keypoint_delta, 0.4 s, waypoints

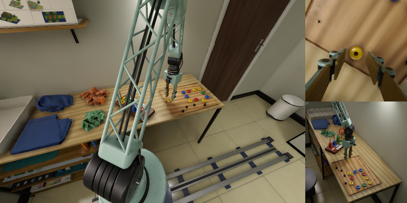R 154 660 753, 0 100 0, 67 0 -74, 54. Base. Head -108 44. Camera 727, 0 69 72, 100 0 0

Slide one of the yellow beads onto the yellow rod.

R499534499505499504496499496 B500500500
